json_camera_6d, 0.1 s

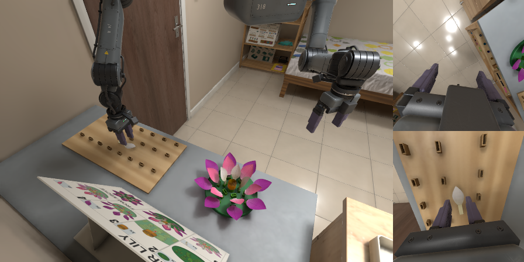R -294 32 813, 2 74 67, -38 62 -68, 35. L 430 -20 650, 2 74 67, -96 19 -19, 94. Base. Camera 1421, -2 -74 -67
{"right": {"position": [-0.294, 0.032, 0.813], "rotation": [0.926, 0.242, -0.289, -0.376, 0.624, -0.684], "gripper": 0.035}, "left": {"position": [0.430, -0.020, 0.650], "rotation": [0.266, 0.645, -0.717, -0.964, 0.191, -0.185], "gripper": 0.094}, "base": [0.000, 0.000, 0.000]}

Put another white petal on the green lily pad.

{"right": {"position": [-0.293, 0.035, 0.815], "rotation": [0.926, 0.242, -0.290, -0.377, 0.624, -0.685], "gripper": 0.035}, "left": {"position": [0.430, -0.020, 0.651], "rotation": [0.266, 0.645, -0.717, -0.964, 0.191, -0.185], "gripper": 0.094}, "base": [0.000, 0.000, 0.000]}
